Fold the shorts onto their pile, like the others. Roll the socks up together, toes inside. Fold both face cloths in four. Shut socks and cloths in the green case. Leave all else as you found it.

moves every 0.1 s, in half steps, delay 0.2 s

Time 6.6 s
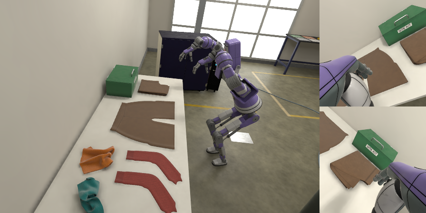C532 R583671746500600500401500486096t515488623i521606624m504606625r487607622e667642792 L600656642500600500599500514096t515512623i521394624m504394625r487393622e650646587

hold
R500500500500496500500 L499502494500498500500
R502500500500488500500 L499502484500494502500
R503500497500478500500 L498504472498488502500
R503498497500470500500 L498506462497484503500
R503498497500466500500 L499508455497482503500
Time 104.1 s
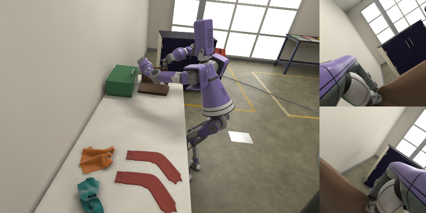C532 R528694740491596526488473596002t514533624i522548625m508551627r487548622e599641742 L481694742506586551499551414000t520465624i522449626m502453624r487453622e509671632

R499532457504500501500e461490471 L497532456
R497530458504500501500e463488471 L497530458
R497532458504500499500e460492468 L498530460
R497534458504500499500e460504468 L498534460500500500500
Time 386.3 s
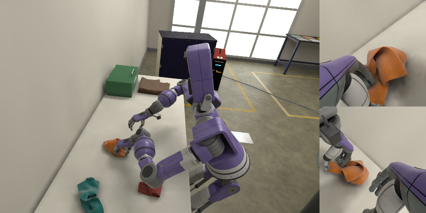C532 R479723525475597492408474471037t515521624i521573625m504573625r488573621e562668592 L462740485488599500599512495043t515482624i521425625m504424625r488425622e511696409

L498504498i501500501
L498506498
hold
L500506500i500499500m499500500
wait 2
L502506500t500495500i500505500m500505500r500505500
L504506499500498500500
L506506499t500495500i500506500m500505500r500505500
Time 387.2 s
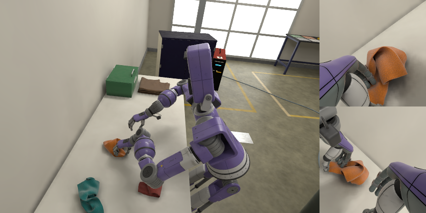C532 R479723525475597492408474471037t515521624i521573625m504573625r488573621e562668592 L462740485487599501599513495042t515482624i521425625m504425625r488425622e511696409

L508506500500500500500t500496500i499506500m500505500r500505500
L508508498500500502500t500496500i499507500m500505500r500505500
L508508498t500496500i500507499m500505500r500506500
L508508498498500502500t500496500i500508499m500506500r500506500
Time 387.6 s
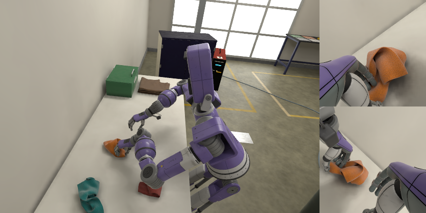C532 R479723525475597492408474471037t515521624i521573625m504573625r488573621e562668592 L463740485486599501599514495031t515476624i521429626m504431625r488432622e511697409

L508508498498500502500t500496500i500503499m500506500r500506500
L508508498499500504500t500495500m500506500r500506500
L508510498499500504500m500506500r500506500
L508510500499500506500t500495500m500507499r500506500
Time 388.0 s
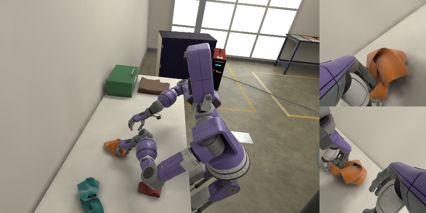C532 R479723525475597492408474471037t515521624i521573625m504573625r488573621e562668592 L464740485482598501598518496022t515471624i521433625m504436626r488440622e512698408

L508510500499500506500t500495500i500499500m500502499r500506500
L508510498502500508500t500495500i500499500r500506500
L508508498502500510500t500495500r500506499
L506508499500500510500t500495500r500505499
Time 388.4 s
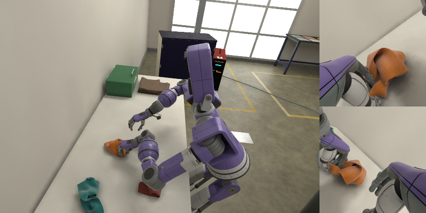C532 R479723525475597492408474471037t515521624i521573625m504573625r488573621e562668592 L465740485477597501597523496016t515466625i521432625m504438626r488447622e513699408

L506508499498500511500t500495500
L506508499500500508500t500495500
Lt500495500
L500508498t500494500
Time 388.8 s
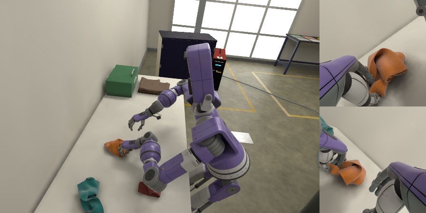C532 R479723525475597492408474471037t515521624i521573625m504573625r488573621e562668592 L467741485470595501595530496011t515460625i521431625m504437626r488452622e514700407

hold
Lt501492497i500504499m501505498r500489500
Lt502477490i500514496m501511496r500491500
L498506498t504465482i499521494m501515494
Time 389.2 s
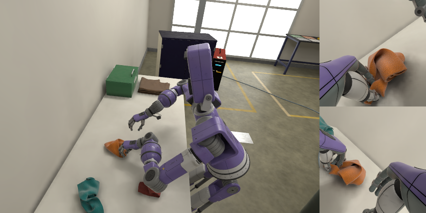C532 R479723525475597492408474471037t515521624i521573625m504573625r488573621e562668592 L467741485469595502595531496008t515457625i521431625m504436626r487449622e515701407

Lt505464480i499521493m500516494
hold
hold
L500504498500500500500
L500500498m502515494
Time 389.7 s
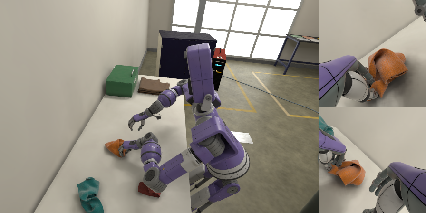C532 R479723525475597492408474471037t515521624i521573625m504573625r488573621e562668592 L467741485469595502595531496003t514454624i520435624m503438626r487443622e515701407

L498486498
L495468497
L493448497500500498500
L493434495e479472496
L491428496500500498500e475468499
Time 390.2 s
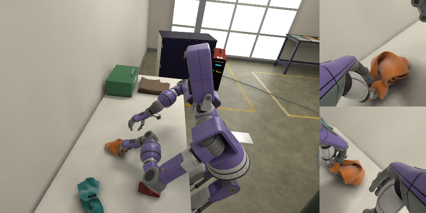C532 R479723525475597492408474471037t515521624i521573625m504573625r488573621e562668592 L466737484469595502595531496002t514454624i521435624m504437626r487443622e514700407

L491428496500500498500e478468501
L489428496499502496500e478470501
L489428496e480468500
L487428495500502498500e479466498
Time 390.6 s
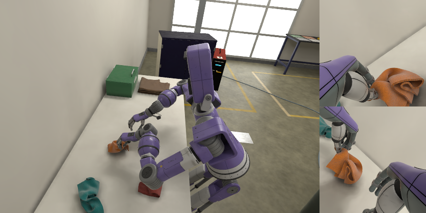C532 R479723525475597492408474471037t515521624i521573625m504573625r488573621e562668592 L465722483470595502595530495002t514454624i521436624m504437626r487443622e510694406

L485428495500504498500
L484432493500504498500
L484430493500504498500
L482428494500504498500
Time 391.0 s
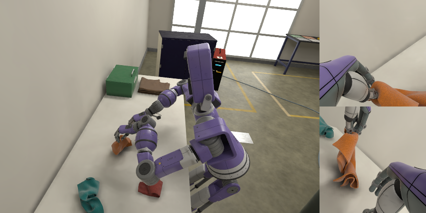C532 R479723525475597492408474471037t515521624i521573625m504573625r488573621e562668592 L462707482472596502596528493002t514454624i521436624m504438626r487443622e506687406

L482430494500504498500e480458500
L484430493500504498500e482456500
L486430493e484458501
L489426494500504498500
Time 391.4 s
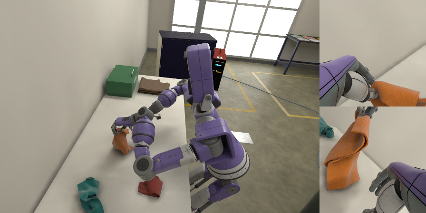C532 R479723525475597492408474471037t515521624i521573625m504573625r488573621e562668592 L458692481473596503596527490002t514454624i521436624m504438626r487443622e502680406

L490430492500506498500
L492428491500506500500
L492428490500506500500
L492428491500506500500
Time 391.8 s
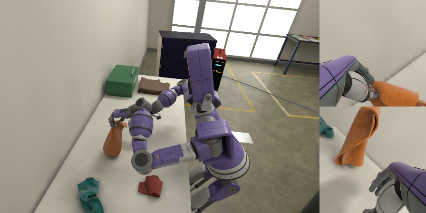C532 R479723525475597492408474471037t515521624i521573625m504573625r488573621e562668592 L456677479474597503596526487002t515454624i521436624m504438626r487443622e499671407

L494428489500506500500
L494428489500506500500e493454497
L496430489500506500500e494454499
L496436491500506500500e496460499
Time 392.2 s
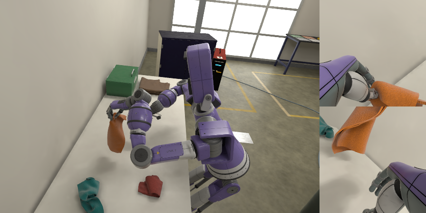C532 R479723525475597492408474471037t515521624i521573625m504573625r488573621e562668592 L455662477475597504595526483002t515454624i521436624m504438626r487443622e497663407

L498446492e497468503
L499460494500502500500e498474500
L499474496500502500500
L499486496
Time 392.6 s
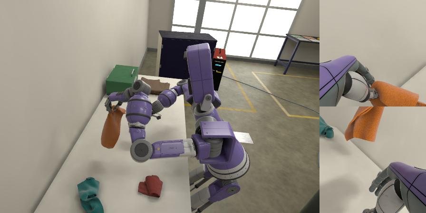C532 R479723525475597492408474471037t515521624i521573625m504573625r488573621e562668592 L454649475475597505594526480002t515454624i521435624m504438626r487443622e496654407

L500494498
hold
hold
hold
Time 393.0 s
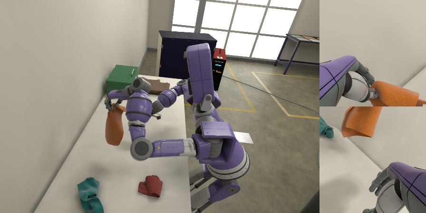C532 R479723525475597492408474471037t515521624i521573625m504573625r488573621e562668592 L454647475475597505594526479002t515454624i521435624m504438626r487443622e496652407

hold
hold
hold
hold
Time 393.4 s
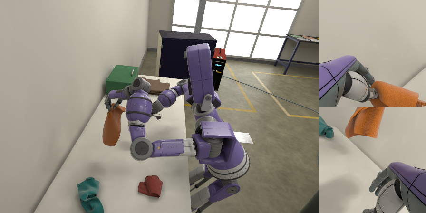C532 R479723525475597492408474471037t515521624i521573625m504573625r488573621e562668592 L454647475475597505594526479002t515454624i521435624m504438626r487443622e496652407

Re503510497
Re509520496
Re511528494
Re513532493
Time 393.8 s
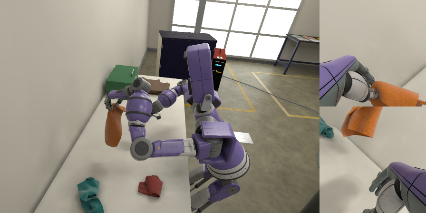C532 R479723525475597492408474471037t515521624i521573625m504573625r488573621e562669592 L454647475475597505594526479002t515454624i521435624m504438626r487443622e496652407

Re514536491
Re516538488
Re515544483
Re519550482
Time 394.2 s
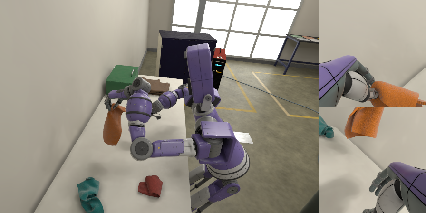C532 R479723525476597492408474471037t515521624i521573625m504573625r488573621e565675590 L454647475475597505594526479002t515454624i521435624m504438626r487443622e496652407

Re518552478
Re518558472
Re517560466
R500500498e518566459
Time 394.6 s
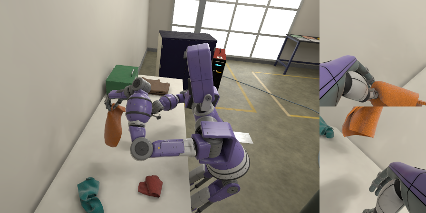C532 R479723525475597492408474471037t515521624i521573625m504573625r488573621e569685587 L454647475475597505594526479002t515454624i521435624m504438626r487443622e496652407

R498496500500500502500e514554462
R494486499497496507500e509524484
R488470501494490511500e503494503
R482458502493486514500
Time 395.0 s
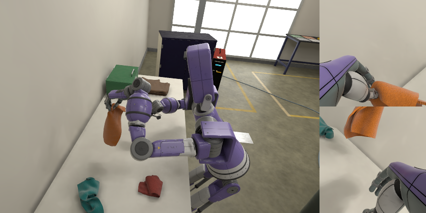C532 R478722525475596491408473471037t515521624i521573625m504573625r488573621e573697579 L454647475475597505594526479002t515454624i521435624m504438626r487443622e496652407

R478448503490484519500
R478448503490484519500
R478446503490482519500
R476444503488482519500
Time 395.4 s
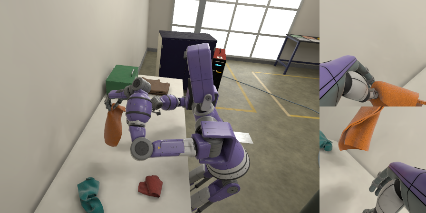C532 R474713525465592483415461464037t515521624i521573625m504573625r488573621e573694582 L454647475475597505594526479002t515454624i521435624m504438626r487443622e496652407

R476446503488482519500
R476448501488482519500
R476446501490482521500
R476446503490484521500
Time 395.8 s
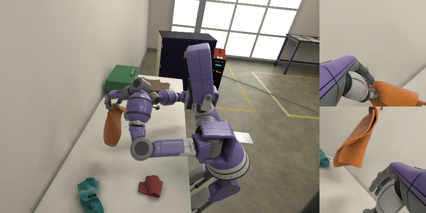C532 R469701525457585471426448457037t515521624i521573625m504573625r488573621e571686586 L454647475475597505594526479002t515454624i521435624m504438626r487443622e496652407

R476448503490484519500
R480456502489484517500
R484462501491486514500
R488472501494490509500
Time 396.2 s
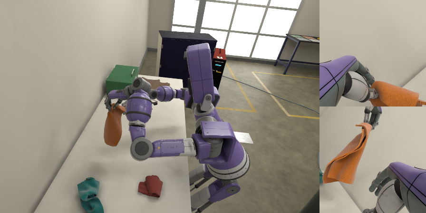C532 R464690525450576459440435453037t515521624i521573625m504573625r488573621e568681588 L454647475475597505594526479002t515454624i521435624m504438626r487443622e496652407

R490480500495494507500
hold
hold
hold
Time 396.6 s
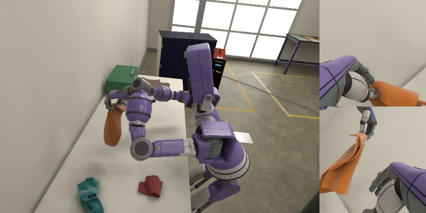C532 R461685525448571452448429453037t515521624i521573625m504573625r488573621e565686585 L454647475475597505594526479002t515454624i521435624m504438626r487443622e496652407

hold
hold
hold
hold
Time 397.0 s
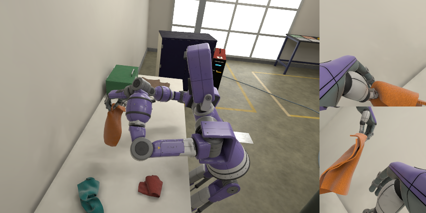C532 R461685525448571452448429453037t515521624i521573625m504573625r488573621e565686585 L454647475475597505594526479002t515454624i521435624m504438626r487443622e496652407

hold
hold
hold
hold
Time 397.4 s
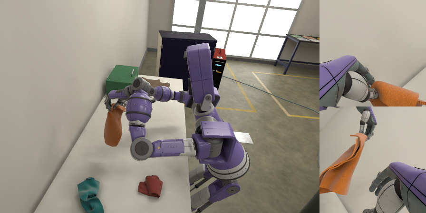C532 R461685525448571452448429453037t515521624i521573625m504573625r488573621e565686585 L454647475475597505594526479002t515454624i521435624m504438626r487443622e496652407

hold
hold
hold
hold
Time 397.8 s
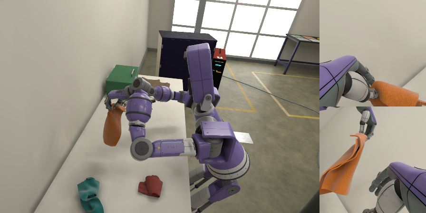C532 R461685525448571452448429453037t515521624i521573625m504573625r488573621e565686585 L454647475475597505594526479002t515454624i521435624m504438626r487443622e496652407

hold
hold
hold
hold
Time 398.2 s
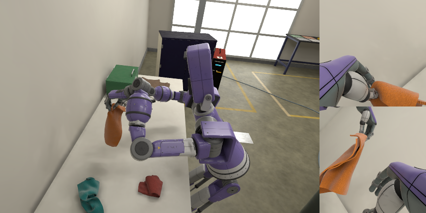C532 R461685525448571452448429453037t515521624i521573625m504573625r488573621e565686585 L454647475475597505594526479002t515454624i521435624m504438626r487443622e496652407

hold
hold
hold
hold
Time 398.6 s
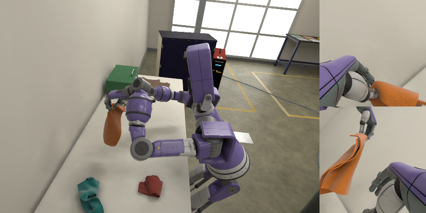C532 R461685525448571452448429453037t515521624i521573625m504573625r488573621e565686585 L454647475475597505594526479002t515454624i521435624m504438626r487443622e496652407

hold
hold
hold
hold
